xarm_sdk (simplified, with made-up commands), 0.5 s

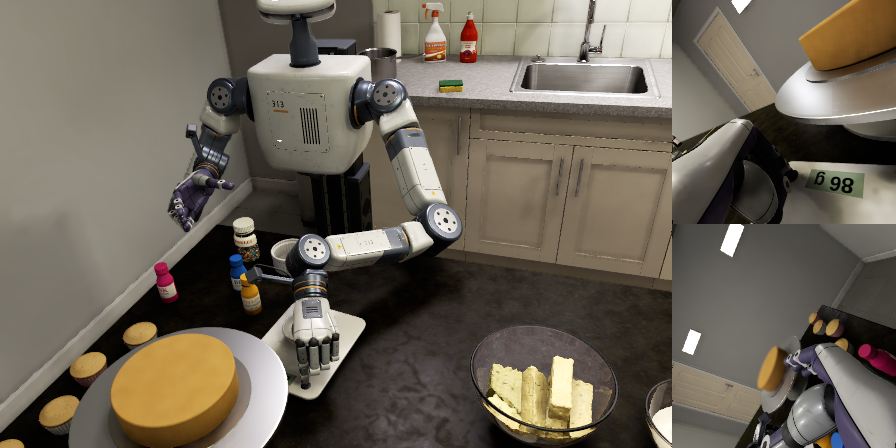R 493 -50 223, 52 85 10, 85 -50 -18, 96, tips 15 -12 123, 21 106 124, 4 106 125, -13 107 122, -28 104 102. L 719 258 29, 40 9 -91, -78 -48 -40, 0, tips 21 -44 81, 17 -47 124, 6 -44 74, -10 -40 66, -22 -39 59. Camera 1301 602 749, -78 -35 -52, -36 93 -8
right.set_servo_cartesian([493.0, -49.7, 222.5, -62.2, -78.0, -59.0])
right.set_gripper_position(850)
right.move_thumb(14.9, -12.0, 123.1)
right.move_index(21.1, 105.6, 124.2)
right.move_middle(3.9, 106.3, 125.3)
right.move_ring(-12.6, 106.7, 121.6)
right.move_little(-28.1, 104.4, 102.2)
left.set_servo_cartesian([718.6, 257.8, 29.0, -156.4, -6.8, -61.5])
left.set_gripper_position(0)
left.move_thumb(20.7, -44.1, 80.5)
left.move_index(17.4, -47.0, 124.3)
left.move_middle(6.0, -43.5, 74.0)
left.move_ring(-10.2, -40.2, 66.1)
left.move_little(-22.0, -38.7, 59.4)

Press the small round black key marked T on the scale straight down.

right.set_servo_cartesian([494.2, -49.4, 222.0, -62.6, -77.9, -58.6])
left.set_servo_cartesian([717.9, 258.0, 50.4, -156.7, -6.6, -61.5])
left.move_thumb(20.7, -44.4, 80.6)
left.move_index(16.5, -48.7, 124.6)
left.move_middle(6.0, -43.5, 73.9)
left.move_little(-22.7, -39.1, 59.4)
